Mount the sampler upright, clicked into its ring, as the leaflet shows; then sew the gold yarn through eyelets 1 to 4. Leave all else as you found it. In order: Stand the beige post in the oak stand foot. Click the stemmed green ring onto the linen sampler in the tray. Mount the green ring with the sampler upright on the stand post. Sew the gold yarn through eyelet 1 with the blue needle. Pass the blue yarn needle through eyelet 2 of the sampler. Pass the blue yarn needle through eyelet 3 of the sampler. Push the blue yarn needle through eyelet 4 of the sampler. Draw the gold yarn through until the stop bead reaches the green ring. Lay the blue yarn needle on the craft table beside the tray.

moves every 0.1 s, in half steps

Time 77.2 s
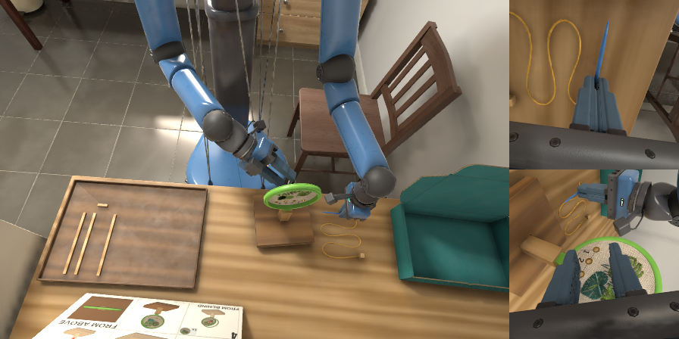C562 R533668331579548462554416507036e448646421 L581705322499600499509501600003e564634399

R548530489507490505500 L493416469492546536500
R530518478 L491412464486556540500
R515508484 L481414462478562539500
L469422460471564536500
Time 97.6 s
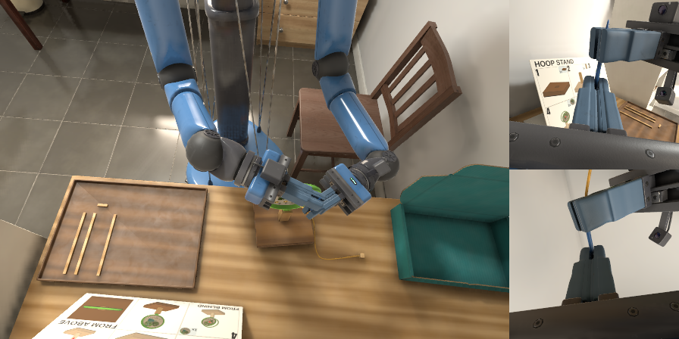C562 R538621298592512462538500592003e458640391 L534633298417488445445500584003e562639407

hold
hold
R500500500500500500519
hold
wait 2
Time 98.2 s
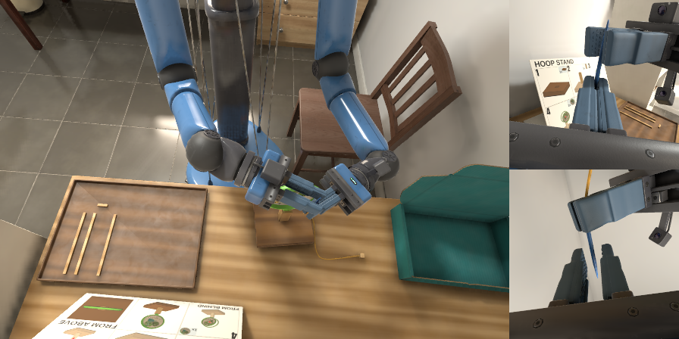C562 R538621298592512462538500592022e458640391 L534632298417488445445500584003e562639407

hold
hold
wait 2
R482498508
R450494523
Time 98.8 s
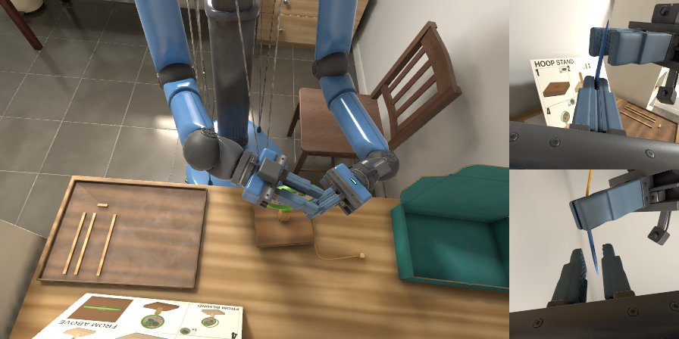C562 R535621299592512462538500592022e458640392 L534633298417488445445500584003e562639407

R432512535516504498514 L500508500493504484500
R434548541542508493500 L499524497480514458500
R442576542560510490500 L500538494471522439500
R449588542566512490500 L503546493468526435500
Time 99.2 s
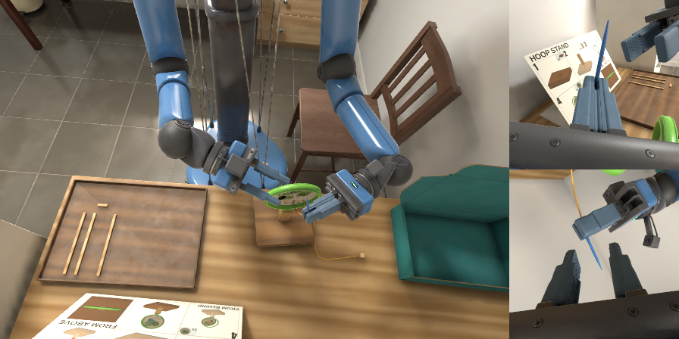C562 R521632308590521462543467584036e452644403 L534639297411509456460530587003e564635401

R451590543566514490500 L501552492467528437500
R451590543566516490500 L498554495466532439500
R458590546571518490500 L494554498465536441500
R471590551575522491500 L494556498465540443500
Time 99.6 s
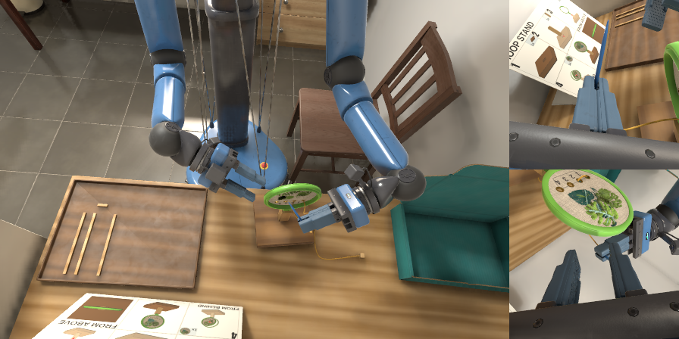C562 R511653318587534465548427549036e448646415 L534651296413541473504562579003e566629391

R502582555570524491500 L494558498466546445500
R543570554561524492500 L495560496467550448500
R570562545546518497500 L497560497469554453500
R579556534524512499500 L499558497473558455500
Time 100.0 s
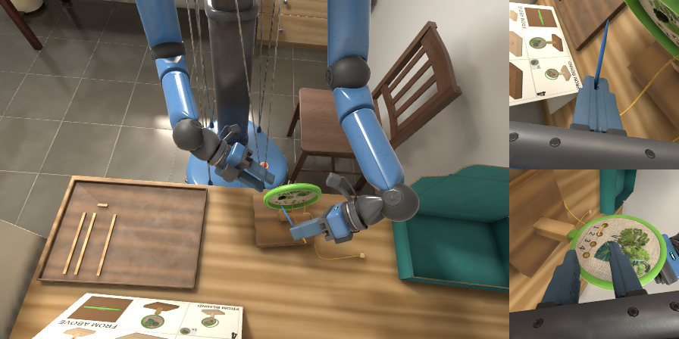C562 R521668329583545468550414507036e447646423 L533665295427567492556566550003e564621380

R570544513509506499500 L497556497474560457500
R550528488 L497556497476562458500
R527514476 L498546506483550467500
R510506487 L498524521490530481500
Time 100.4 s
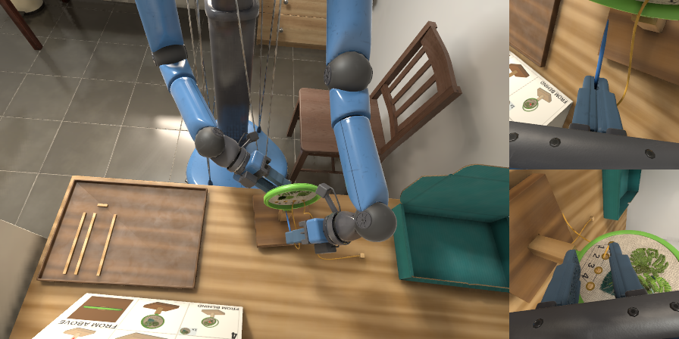C562 R531674327583545467549413505036e448646419 L532675295446584506584553514003e558611370

L499510525495512491500
R501496503
hold
hold
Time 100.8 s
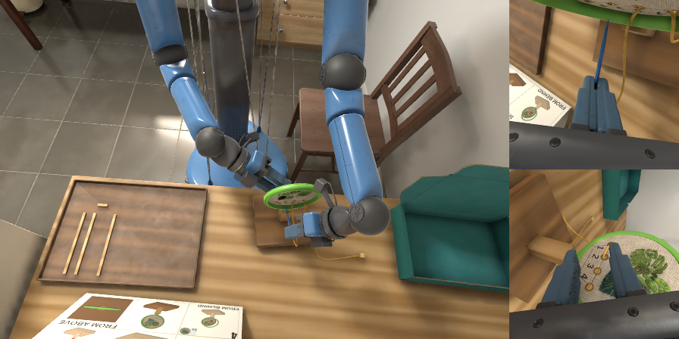C562 R531674327583545467550413505036e448646419 L532676299450586507586550508003e557615373

hold
L500500500
hold
hold
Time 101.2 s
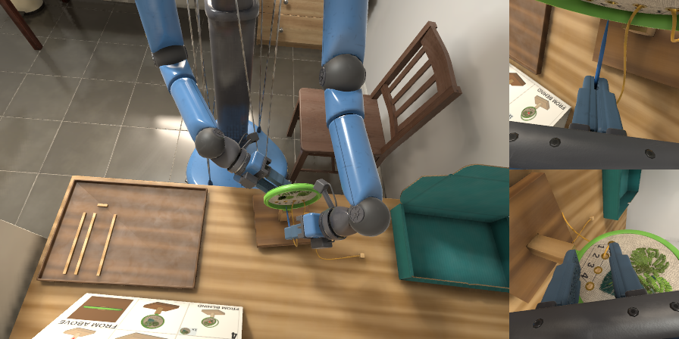C562 R531674327583545467549413505036e448646419 L532676298449586507586550509003e557615373

R500500500
hold
hold
R504500495500502500482 L498500506501502498500
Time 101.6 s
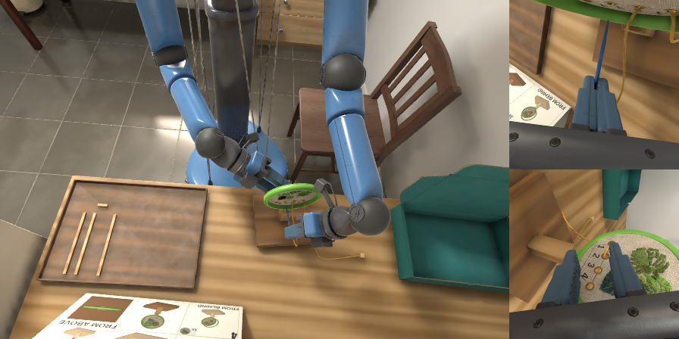C562 R531674327583545467550413505036e449646419 L532676299450586507586550508003e557615373

R506502490 L495500513501504498500
R508504486 L496500522
R508502486501502498500 L497500529
R505500493 L499500536
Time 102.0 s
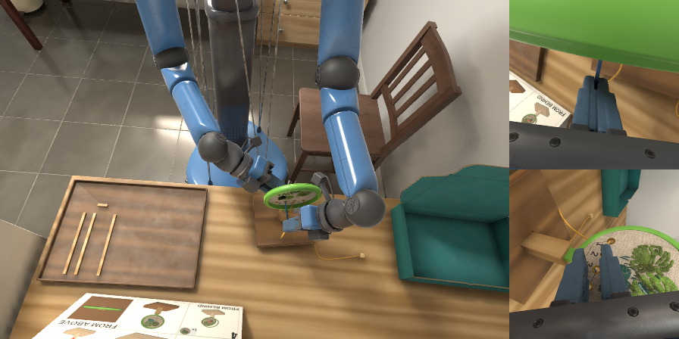C562 R533675324583545466549413504018e450646416 L531676304450586508587549507003e556620378

L497498540
L497500540
L496500537
L497500523
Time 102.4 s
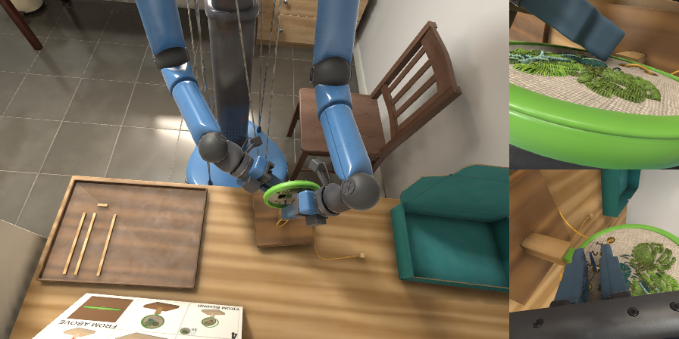C562 R533675324583545466549413504018e450646416 L530676312450586508587549507003e556627387

L499500508
hold
hold
R500500500500500500482
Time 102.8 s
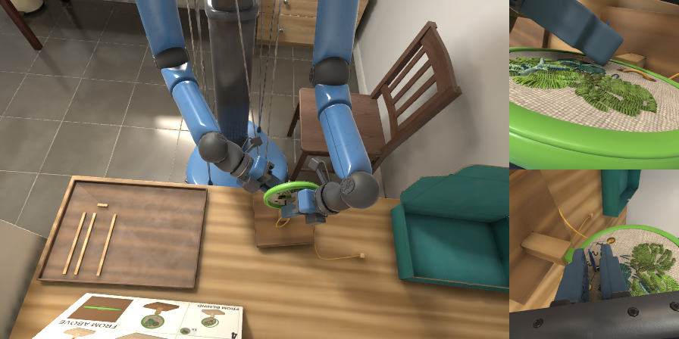C562 R533675324583545466549413504018e450646416 L530676312450586508587549507003e556628387

hold
hold
hold
hold
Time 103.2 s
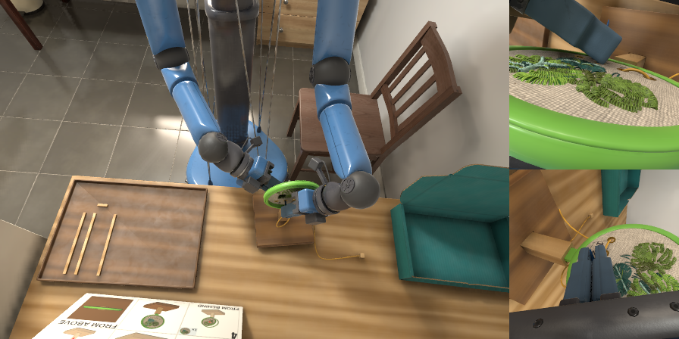C562 R533675324583545466549413504004e450646416 L530676312450586508587549507003e556628387

hold
R502498501
hold
hold
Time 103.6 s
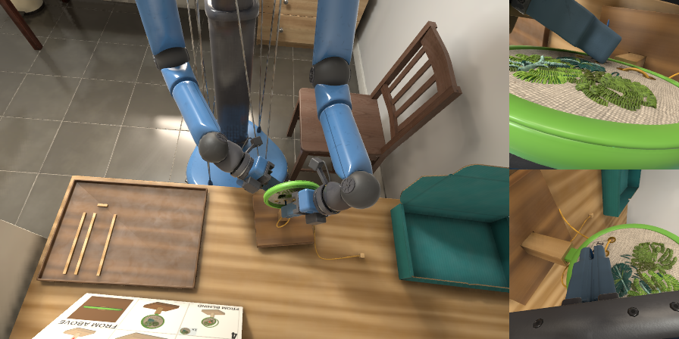C562 R533675324582545466549413503003e450646416 L530676312450586508587549507003e556628387

L500500500500500500517
hold
hold
hold
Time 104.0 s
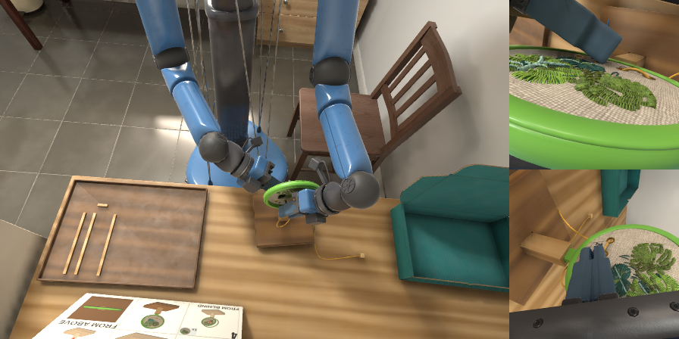C562 R533675324583545466549413504003e450646416 L530676312450586508587549507020e556628387

hold
hold
R499500504 L501496498500500500510
R497500525 L512478487
